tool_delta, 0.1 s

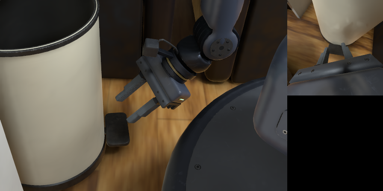R -11 522 530, -69 72 -11, -46 -32 83, 43. Camera 648, 3 68 73, 100 -4 0

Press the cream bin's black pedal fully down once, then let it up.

R524494467499500500535
